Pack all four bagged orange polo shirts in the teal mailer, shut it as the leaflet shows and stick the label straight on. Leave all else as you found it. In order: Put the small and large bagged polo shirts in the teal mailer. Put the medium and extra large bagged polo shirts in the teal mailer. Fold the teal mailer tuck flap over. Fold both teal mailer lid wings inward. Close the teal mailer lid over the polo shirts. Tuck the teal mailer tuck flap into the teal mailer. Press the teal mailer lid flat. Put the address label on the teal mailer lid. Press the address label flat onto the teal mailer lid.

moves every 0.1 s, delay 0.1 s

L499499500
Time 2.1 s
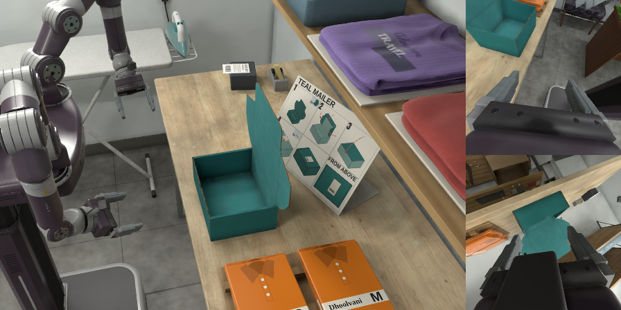C541 R430755480564546561449467579094e389660450 L419749586532560427408503462094e393645622

R504499499507507507500
R509498496519517518500
R513498495526523524500 L500500500
R515499494528525525500
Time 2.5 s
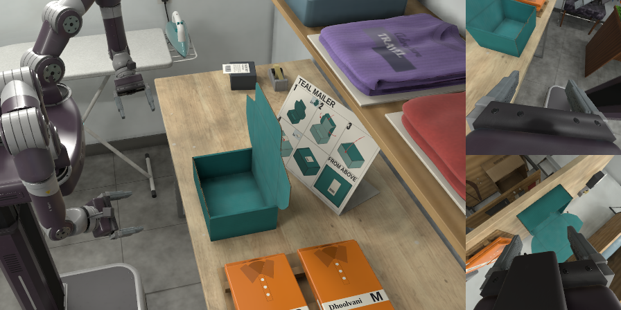C541 R433754479566547559471444578094e391659449 L418749586532560427408503462094e393645622

R515499494529526525500
R514498494529526524500
R514498494529526523500
R514498495530526522500
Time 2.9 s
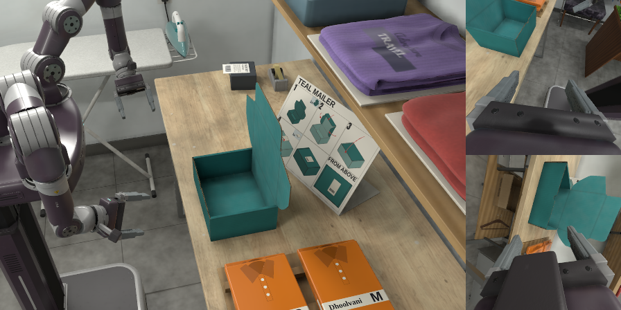C541 R440754476569549553525415546094e397657447 L419749586532560427408503462094e393645622

R514498495530526521500
R514498494530527521500
R514498494531527521500
R514498494531527520500
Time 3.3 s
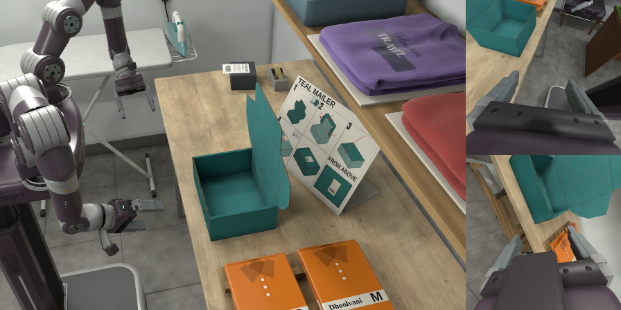C541 R446754474573551546562422488094e403656446 L419749586532560427408503462094e393645622

R514498495531527519500
R513498495531527518500
R513498494532527517500
R514498494532527517500
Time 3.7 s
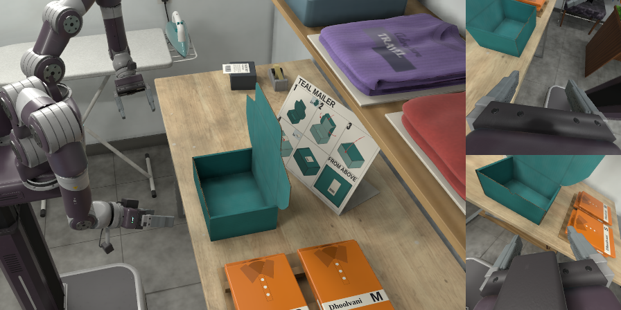C541 R454753472576552539560469426094e410654447 L419749586532560427408503462094e393645622

R514498495532527516500
R513498495532528516500
R513498495533528515500
R514498494533528514500
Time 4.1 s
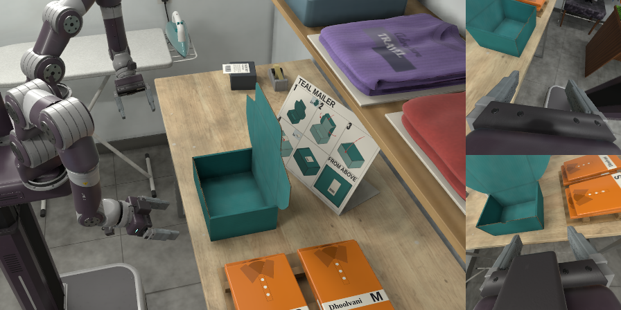C541 R460753470577555533529517406094e415652448 L419749586532560427408503462094e393645622

R513498494533528513500
R513497495533528513500
R513498495534529512500
R513498494534529511500
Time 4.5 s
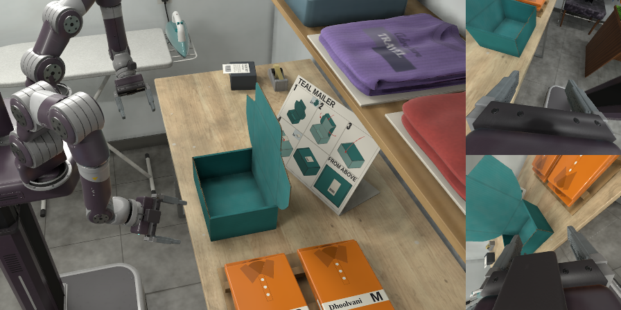C541 R466752467578556527481563425094e419651451 L419749586532560427408503462094e393645622

R514498494534529511500
R514497495533529510500
R509498496524522507500
R502498498511510503500
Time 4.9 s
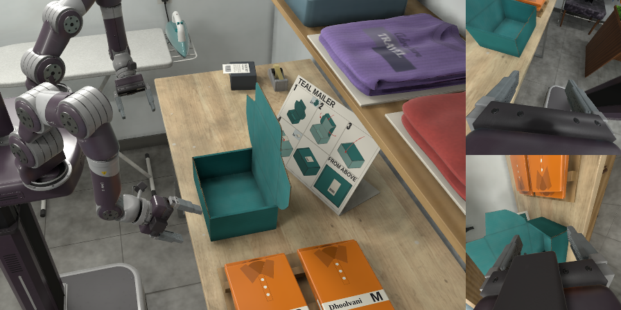C541 R473752465579558521446582479094e423650454 L419749586532560427408503462094e393645622

hold
R499499500
hold
B502496500
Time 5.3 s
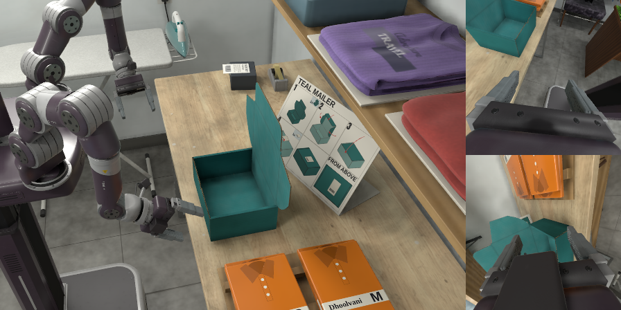C541 R473751465579558520444582486094e424649455 L419749586532560427408503462094e393645622

B506486500
B511474500
B515463501
B519454501
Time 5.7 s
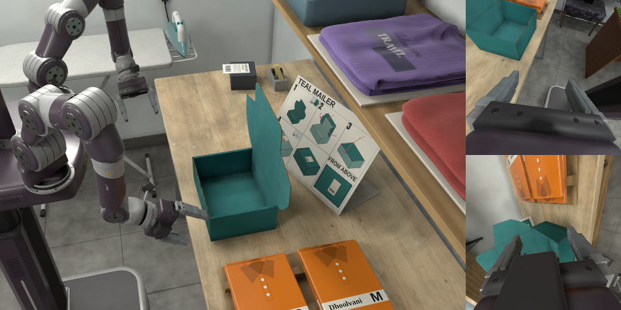C541 R478751459579557520444582486094e428649449 L423749580532560427408503461094e397645617

B522447501
B523446501
B522448501
B519453500
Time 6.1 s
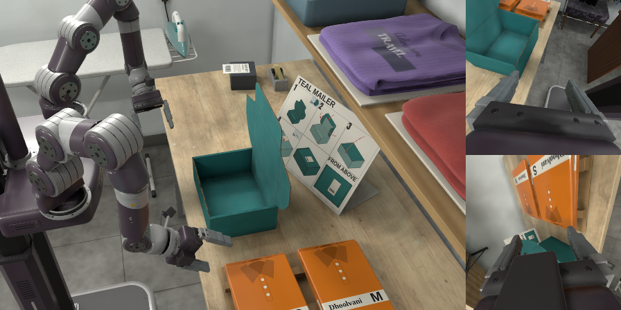C541 R494752438579558520444582486094e442649430 L439749559532561427408503461094e411645598

B516461500
B511472500
B506485500
hold
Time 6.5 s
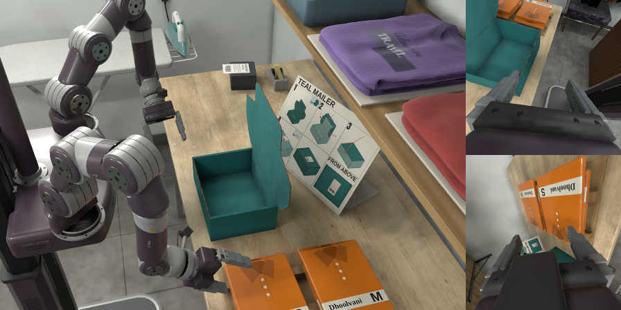C541 R504752424579558520444582486094e454649415 L449749545532561427408503461094e423645582

hold
hold
hold
hold
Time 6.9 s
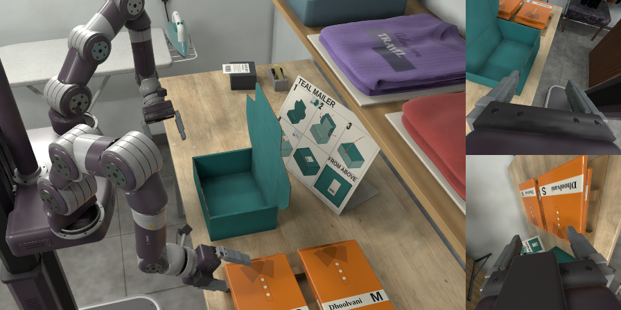C541 R503751426579558520444582486094e454649415 L448749547533560427408503461094e423645582

hold
hold
hold
R514512505
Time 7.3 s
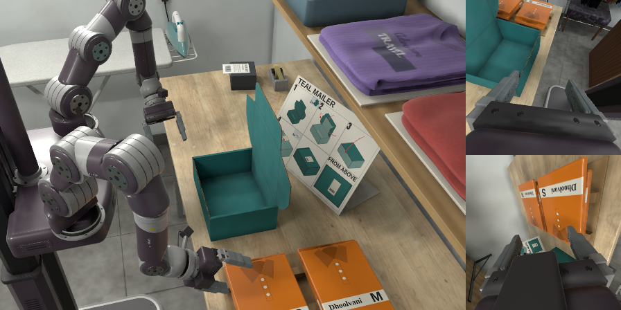C541 R504752425579558520444582486094e454649414 L449749546532560427408503461094e423645582

R530525507500499500500
R536530508
R534529507
R524524506
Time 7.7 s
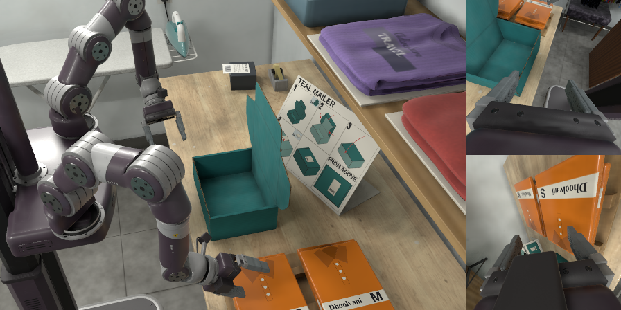C541 R517762428579558521444582485094e464658417 L449749546532561427408503461094e423645582

R512518504
R504513502499500499500
R500510501
R496506503500500500500
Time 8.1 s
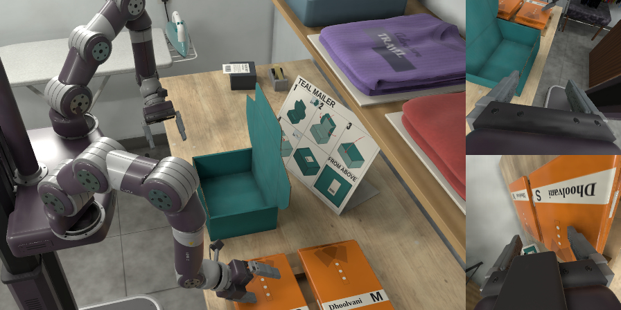C541 R522770430579557521445582485093e470668419 L449749546532560427408503461094e423645582

R493505507
R491505510
R492505511
R494505507
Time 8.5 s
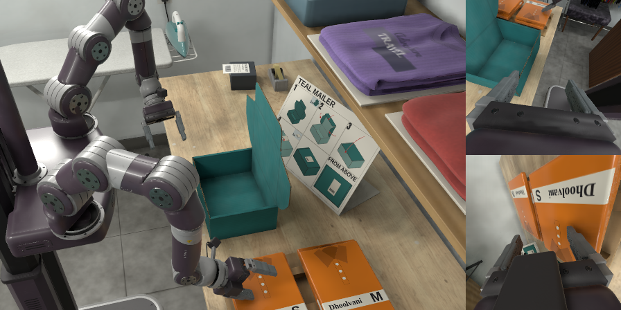C541 R520770432580557521445582485092e470668421 L449749546532560427408503461094e423646582

hold
hold
R496496502
R489488501
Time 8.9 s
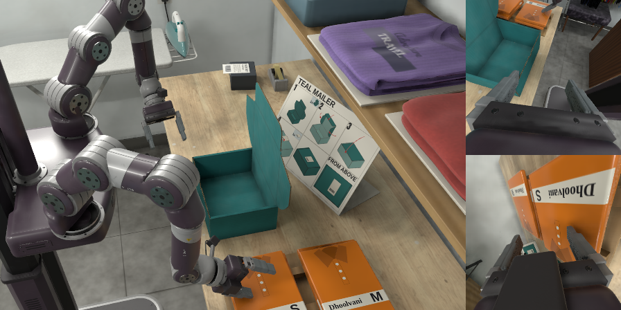C541 R519770433579557521445582485093e470668422 L449749546532560427408503461094e423646582

R462492494501501498500
R436504489501502496500
R457518493
R494528499500501500500
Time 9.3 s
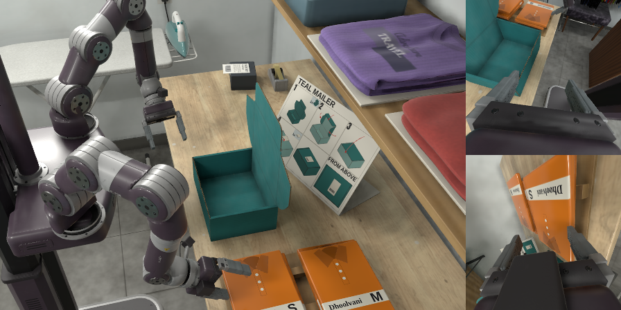C541 R501771431581555520447584487094e465672412 L448749546533560427408503461094e423645582

R513529503
R516521505
R513510504501500495500
R509502502502500489500
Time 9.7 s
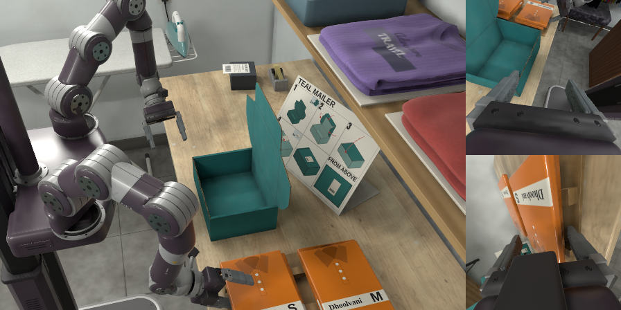C541 R507781432582554520447584487094e469680415 L449749546532561427408503461094e423645582

R506498501503500487500
R506497501503500488500
R504498501502500492500
hold
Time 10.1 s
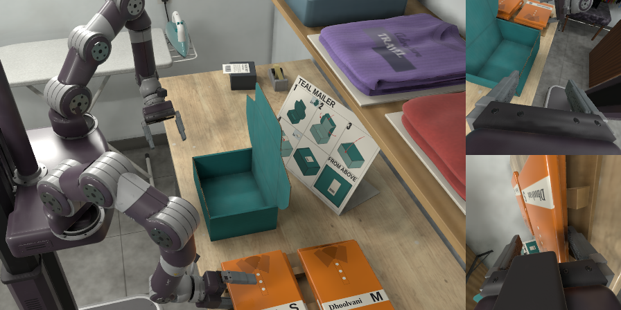C541 R511781433590538522463593491094e470691414 L449749546532560427408503461094e423645582

hold
hold
hold
hold
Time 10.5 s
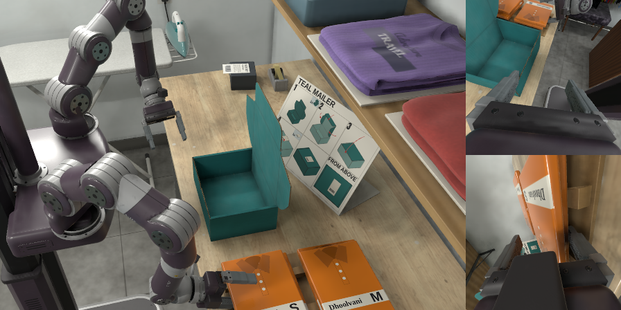C541 R511781433590537522464593491094e470691413 L449749546532560427408503461094e423645582

R499498499
hold
hold
hold
R499498500500500500460 L493499518500492500500
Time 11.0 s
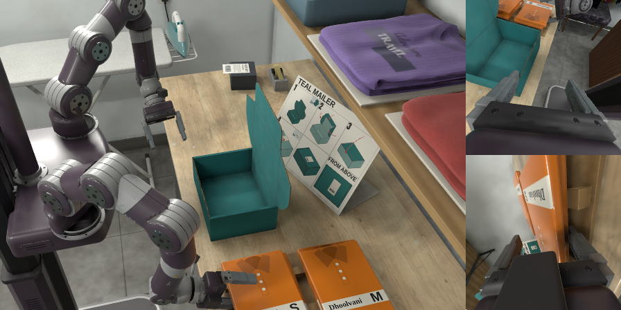C541 R511780433590538522464593491094e470691413 L449749546532560427408503461094e423645582

R499497500500500500460 L488499537500484500500
R499495501500500500460 L486500544500481500500
R498496501500500500460 L487500541500482500500
R499495500500500500460 L491500525500489500500
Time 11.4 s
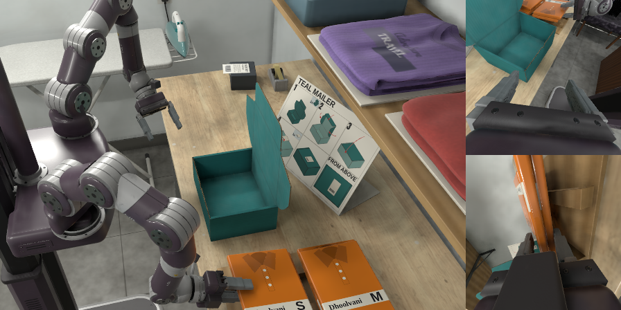C541 R511779433590537522464593491035e470690413 L444749561548560436419503441094e413645589

R499496500500500500465
R499495499
R499492499
R499478500
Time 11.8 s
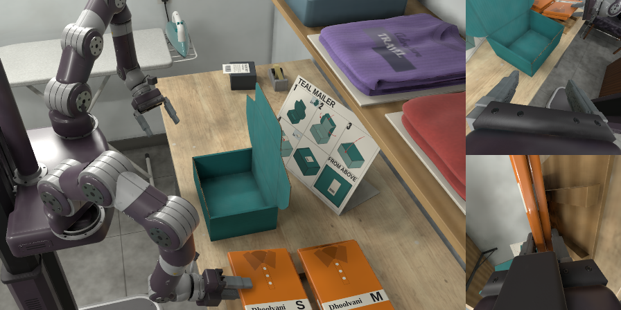C541 R511777433591536523465593491033e469689413 L443749565552560439423503436094e408646592

R498463500499500502500
R498454502499499503500 L498499501500499500500
R497453505500499504500
R495454512499498506500
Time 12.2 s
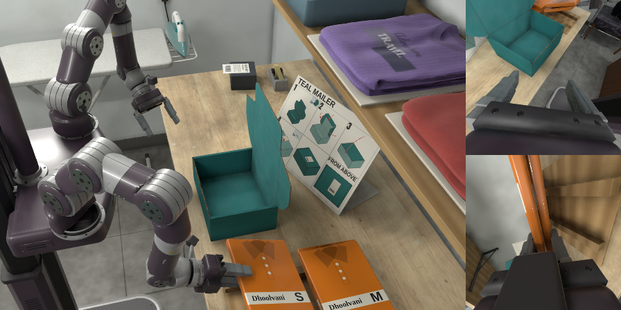C541 R510762434588543522458590490032e466672415 L443749565552560440423503436094e408645592

R492456520498497508500
R491459528498497509500
R492462535499497508500
R492467541499498507500
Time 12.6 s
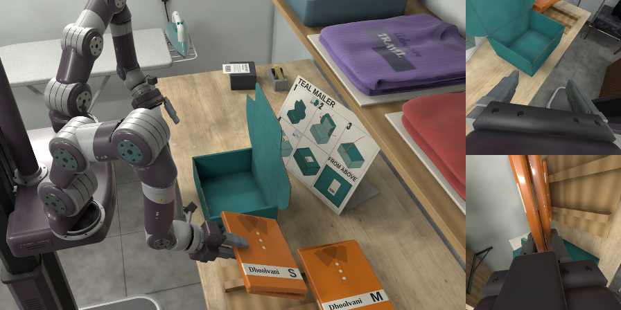C541 R506744443579557523445582485032e456645428 L443749565552560440423502436094e408645592

R491472545499498505500e465468542
R490476549499498504500e463479537
R490481550500498503500e468485532 Le499500499
R489485551500498501500
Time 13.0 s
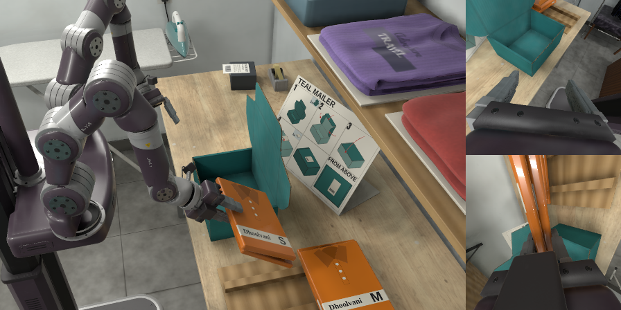C541 R502734464572566521436575482032e441630447 L443749565552560440423502436094e408646591

R488490551500499500500
R487494552
R486496552501499499500
R486499552501500498500
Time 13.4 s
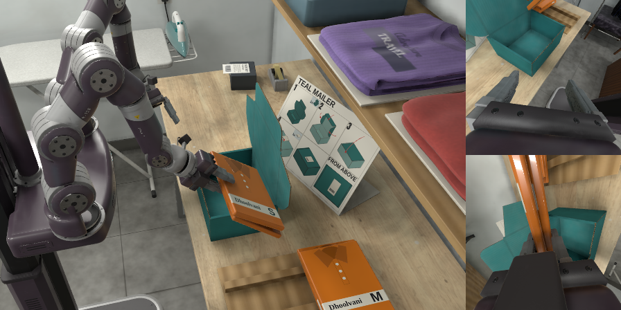C541 R496731487570568520434573482032e432628459 L443749565552560440423502436094e408645591

R486500552501500497500
R485501551501500496500
R485502550501500496500
R486502550501500496500
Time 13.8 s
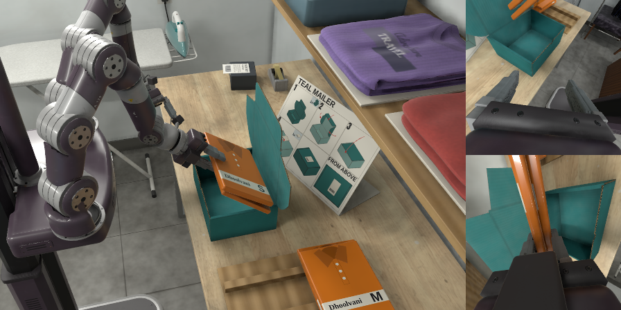C541 R489732510573566518436575483032e430630474 L443749565552560440423502436094e408645591

R486502547501500496500
R490501528
R496498508501499498500
R500497498
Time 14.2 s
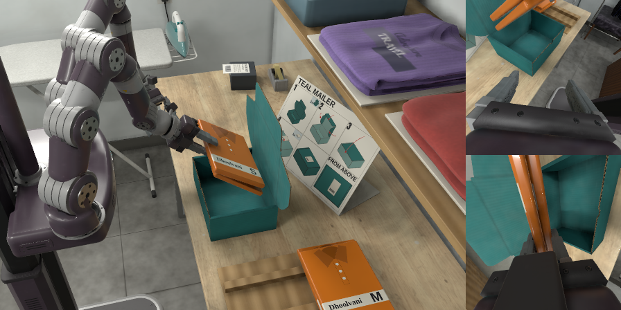C541 R484734526575563518439578484032e427635487 L443749566552560440423502436094e408645591

hold
hold
hold
hold
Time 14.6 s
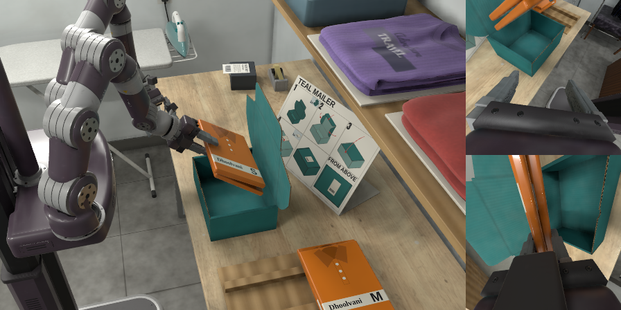C541 R485734526575563518439578484032e427635487 L443749565552560440423502436094e408645591

L498499498
hold
hold
hold
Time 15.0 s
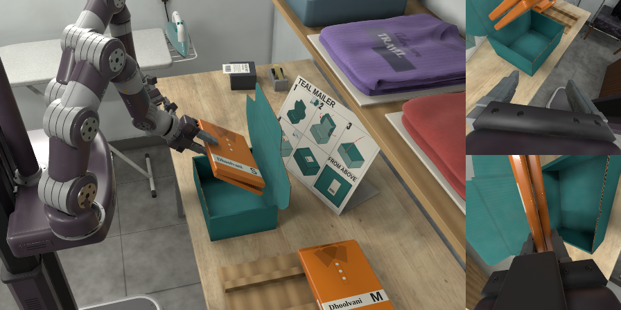C541 R485734526575563518439578484032e427635487 L443749565552560440423502436094e408645591

hold
hold
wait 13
R506516500501500500500
R512534501501501501500
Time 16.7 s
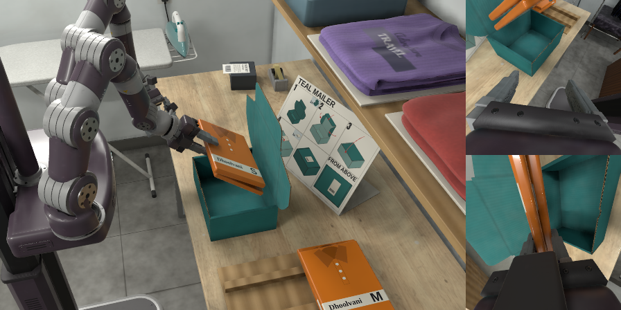C541 R485735526575563519439578484032e427635487 L443749565552560440423502436094e408645591

R511542501
R507541500
R505538499500500500500
R503534499
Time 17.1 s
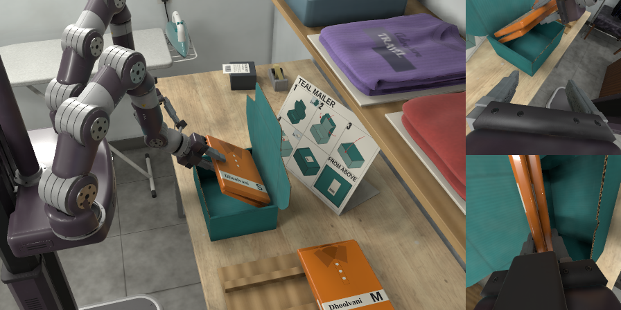C541 R490754527574564518438577485032e435649497 L443749565552560440423502436094e408645591

R502526499
R502518499
R501508499
hold
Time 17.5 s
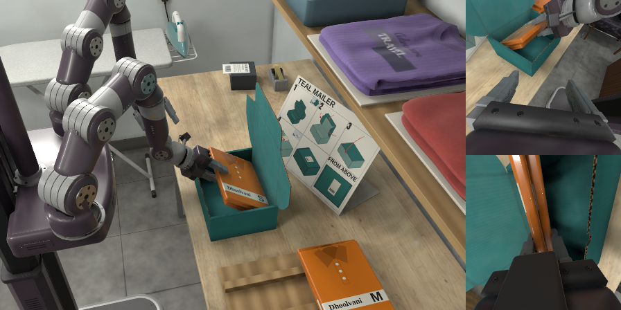C541 R492765527574565518437576485032e440660502 L443749565552560440423502436094e407645591

R499498498
hold
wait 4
R499498499500500499540
R499498499500500499540
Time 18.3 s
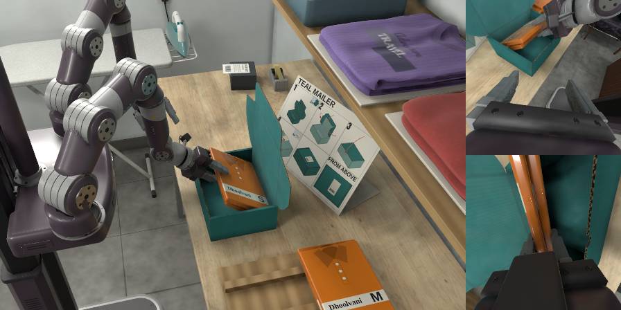C541 R492765527574565518437576485032e440660502 L443749565552560440423502436094e407645591

R498499498500500499540
hold
hold
R500499499
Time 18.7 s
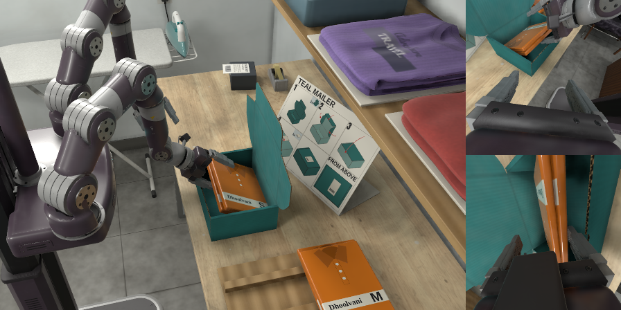C541 R492765527575564518438577485094e440660502 L443749565552560440423502436094e408645591

R501502499499499504500
R503506499498499511500
R505509499497500516500 L500499499
R505511499496500517500
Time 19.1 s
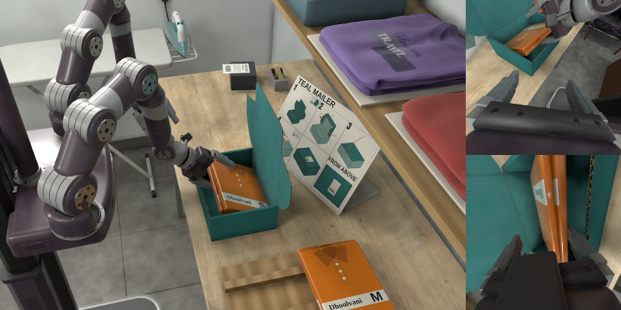C541 R492766527569570517432571483094e441659501 L443749565552560440423503436094e408645591

R504511499496499517500
R501511499496499518500
R499510498496500517500
R497509498497500514500
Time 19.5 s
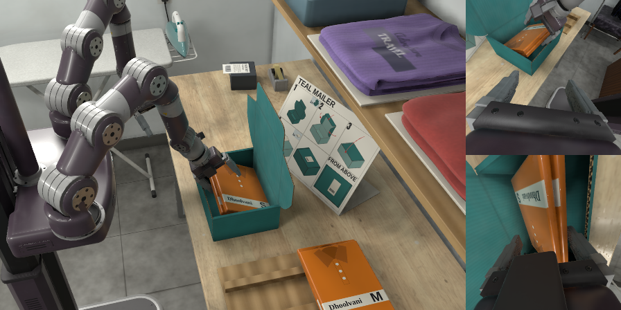C541 R494771527548587511416549478094e448658498 L443749565552560440423502436094e408645591

R496509499497499512500
R494497499499499508500
R491480499
R492468494501500497500
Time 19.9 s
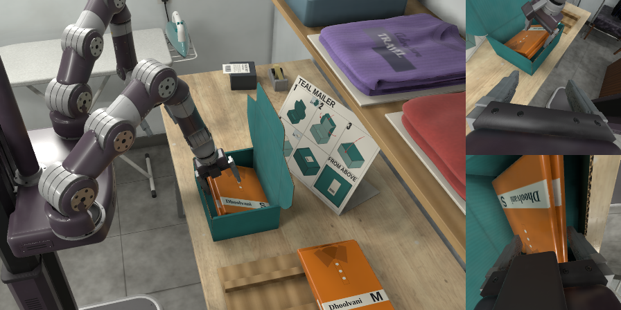C541 R492774527531595508408532476094e452658498 L443749565552560440423502436094e407645591

R493465489502500492500
R495464486503500488500
R495461485503500486500e479470486
R495462486503500486500
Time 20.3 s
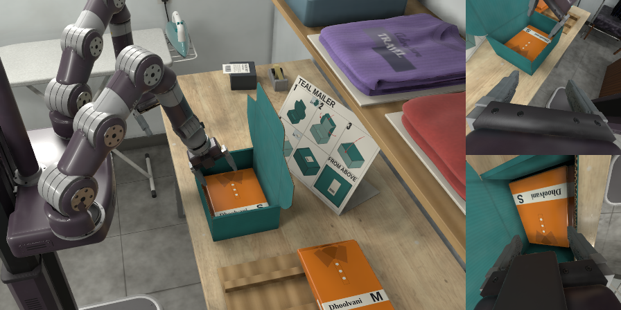C541 R489757523543590511413545477094e442642490 L443749565552560440423502436094e408645591

R496477492503500491500
R498493496
hold
hold
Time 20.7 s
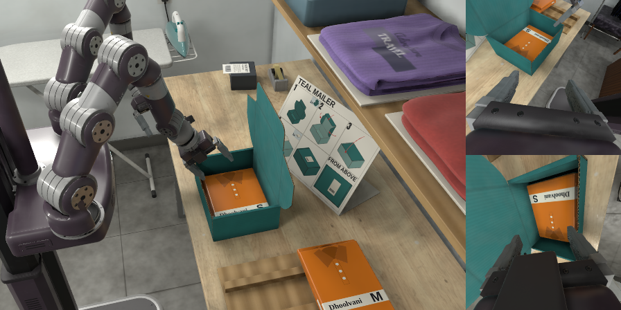C541 R488749520552584514419554479094e439638488 L443749565552560440423502436094e408645592

hold
hold
R499499497
R499499497
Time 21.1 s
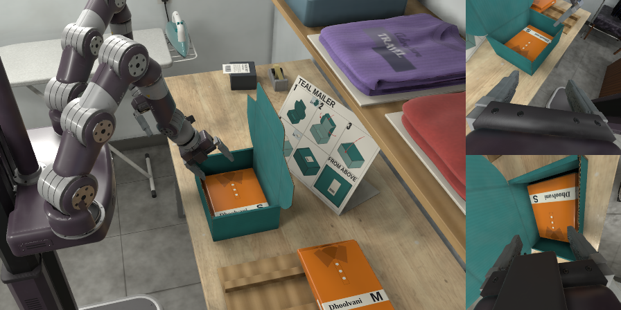C541 R488749520552584514419554479094e439638488 L443749565552560440423502436094e408645592

hold
R499500498
hold
hold
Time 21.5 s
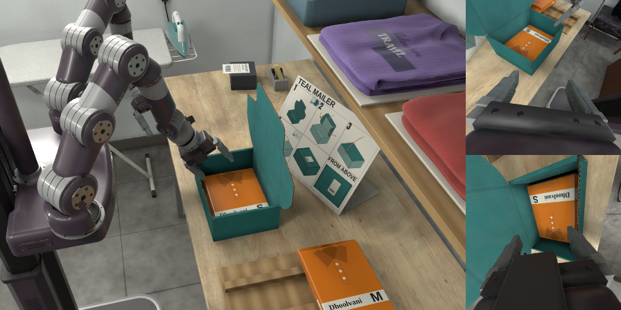C541 R488749520552584514419554479094e439638488 L443749565552560440423502436094e408645592

R510499487500500498500
R526500468501501494500
R535501455503501492500
R537500452503501491500
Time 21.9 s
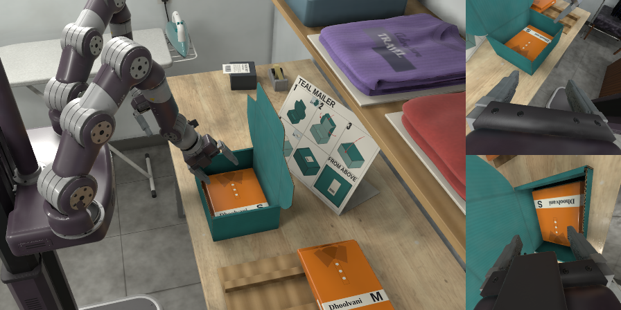C541 R494749513556582514421557479094e443638484 L443749566552560440423502436094e408645592

R536500452502501492500
R536500453501501493500
R537501454501500493500
R537501453502500493500
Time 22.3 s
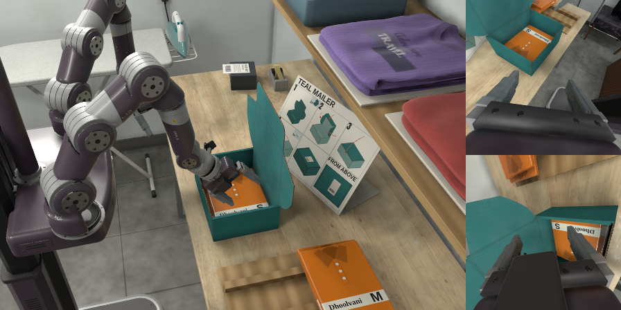C541 R511750493565575516428567482094e453641472 L443749565552560440423502436094e408645592

R537500452502501494500
R538500452501501494500
R538501452501500494500
R537500453501500494500
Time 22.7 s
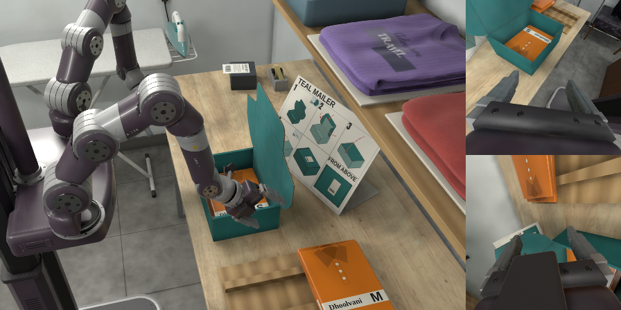C541 R528750473571568518434573484094e463646457 L443749565552560440423502436094e408645592

R537500453501501494500
R538500453501500494500
R538500453501500494500
R537500453501500495500 L499499499
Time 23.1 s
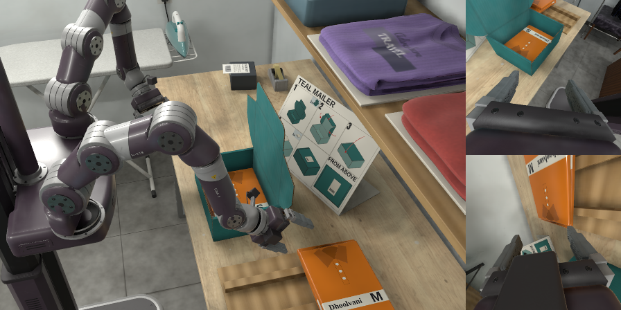C541 R546751453576562520440579485094e470653442 L443749565552560440423503436094e408645592

R527500465500500496500
R511499484
hold
hold
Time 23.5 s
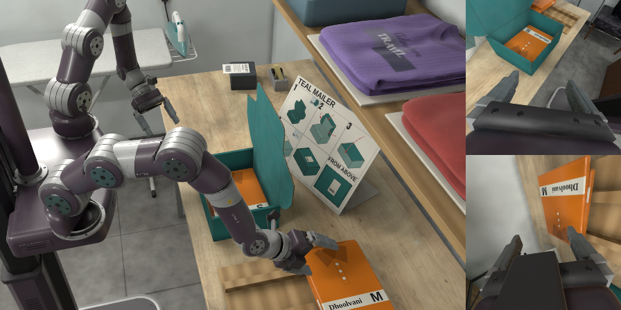C541 R557752438579558520444582485094e474660433 L443749565552561440423503436094e408645592

hold
hold
hold
R500500500
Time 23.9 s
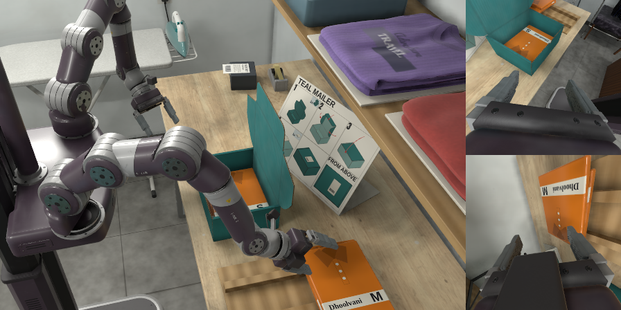C541 R557751439579557520445582485094e474660433 L443749565552560440423502436094e408645592

R500499501
hold
hold
hold
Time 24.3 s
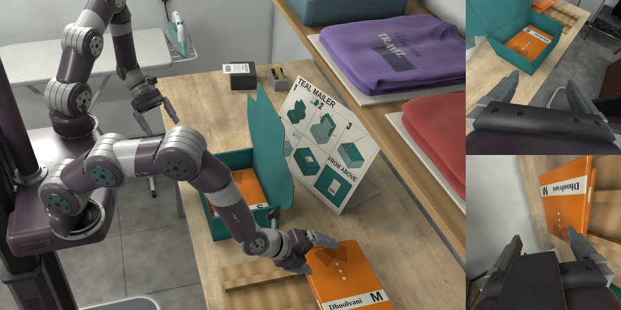C541 R558751439579557520445582485094e474660433 L443749565552560440423502436094e408645592

R514512502
R529525506501500500500
R534529507
R531527506
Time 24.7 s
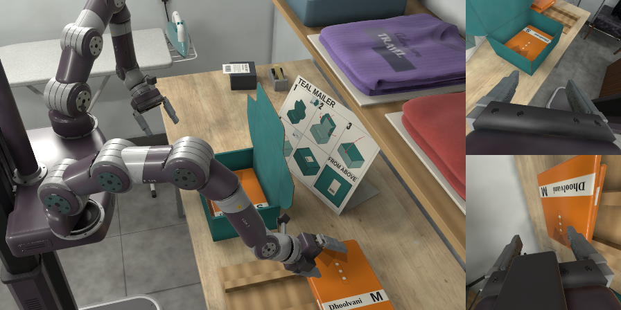C541 R566759441579557521444582486094e478667434 L443749565552560440423503436094e408645592

R521521504
R510516503
R503512501
R500510501
